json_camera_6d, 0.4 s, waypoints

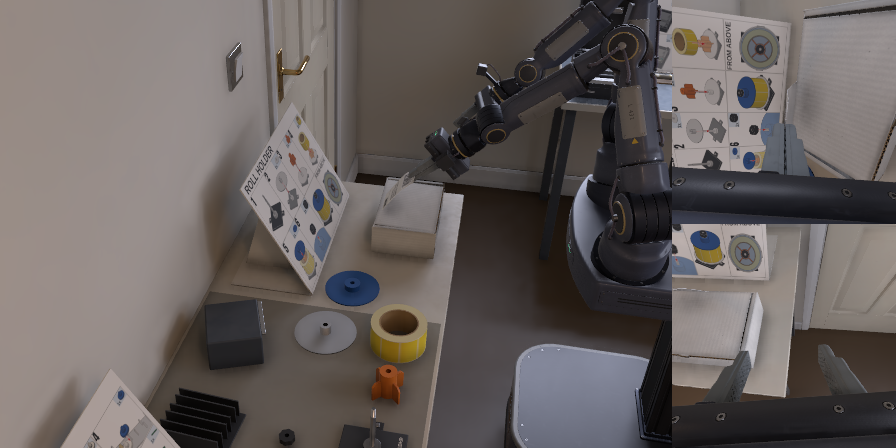R 319 -242 2004, -70 57 43, 4 -57 82, 70. L 188 -118 1849, -73 47 51, 66 69 31, 0. Base. Camera 1141, 0 -82 -57
{"right": {"position": [0.319, -0.242, 2.004], "rotation": [-0.717, -0.591, -0.371, 0.043, -0.568, 0.822], "gripper": 0.070}, "left": {"position": [0.188, -0.118, 1.849], "rotation": [0.203, -0.557, 0.805, 0.657, 0.687, 0.309], "gripper": 0.000}, "base": [0.000, 0.000, 0.000]}

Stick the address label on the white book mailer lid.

{"right": {"position": [0.319, -0.242, 2.003], "rotation": [-0.716, -0.591, -0.371, 0.042, -0.568, 0.822], "gripper": 0.070}, "left": {"position": [0.201, -0.129, 1.868], "rotation": [0.209, -0.557, 0.803, 0.657, 0.689, 0.307], "gripper": 0.000}, "base": [0.000, 0.000, 0.000]}
